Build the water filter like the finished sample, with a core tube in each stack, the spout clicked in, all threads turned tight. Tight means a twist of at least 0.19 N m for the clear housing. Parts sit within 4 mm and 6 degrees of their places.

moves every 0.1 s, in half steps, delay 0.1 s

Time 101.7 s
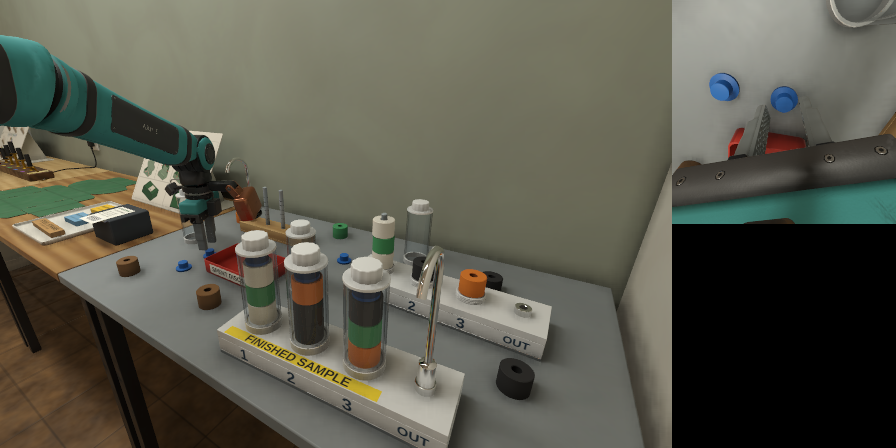C522 R416591440500600500513500599036

R502496498
R504496496
hold
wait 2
R500510498
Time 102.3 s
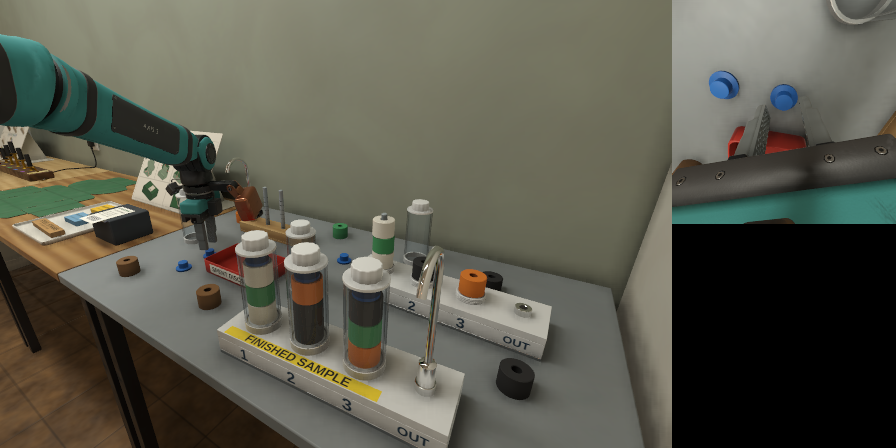C522 R416591439500600500513500599036

R500522498
R500530498
R500526498
R500516498
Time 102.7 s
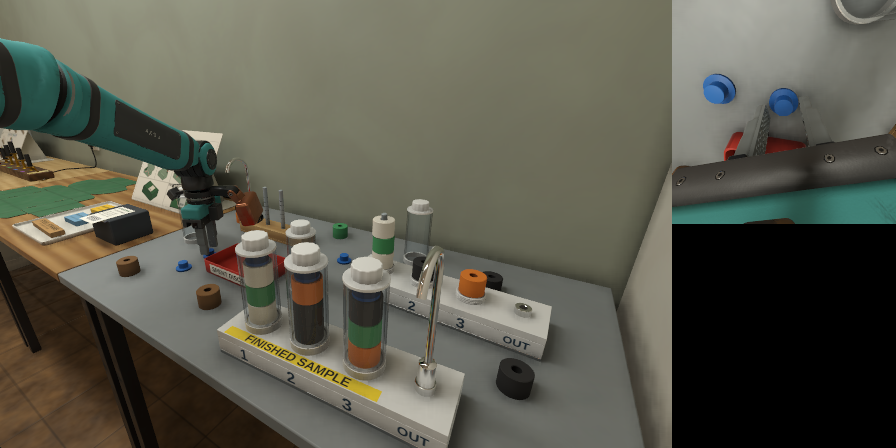C522 R416595439500600500513500599036

R500510498500500500464
R500504498
R500502498
hold
